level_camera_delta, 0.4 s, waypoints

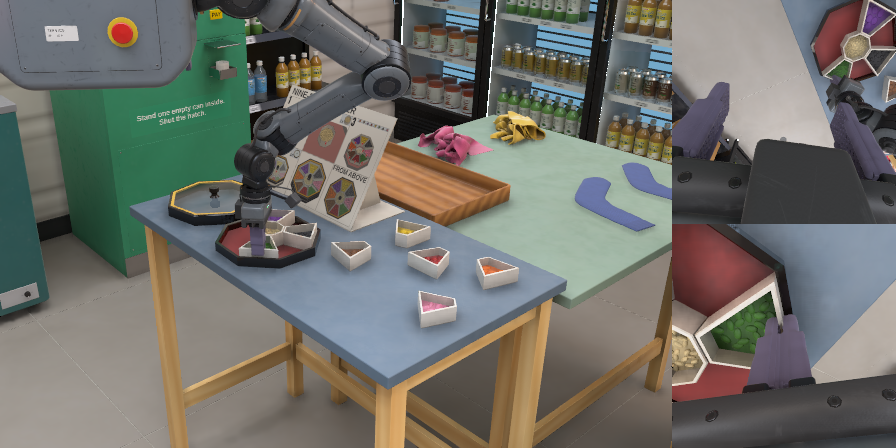R -175 781 1534, -1 100 0, -12 0 -99, 2. L -372 386 1636, 0 100 0, 100 0 10, 94. Base. Camera 1674, 0 42 91, 100 0 0

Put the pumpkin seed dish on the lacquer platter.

R500501500500500500520 B500500500
